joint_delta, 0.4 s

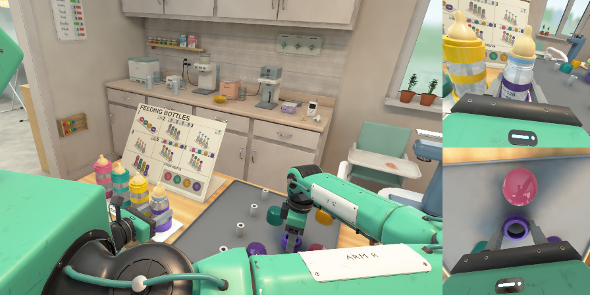R joints 111 77 -121 108 -90 78 -49, 499 -482 33, 0 -1 -100, -98 20 0, 56. L joints 39 19 -80 123 145 71 70, 504 -84 66, 91 -40 -10, -41 -91 -1, 55. Torso joints 618. Base. Camera -109 -344 585, 90 13 -42, 17 -98 6

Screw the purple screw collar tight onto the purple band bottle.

R560464501545537540404490 L501500501501502501499490 T499 B500500500
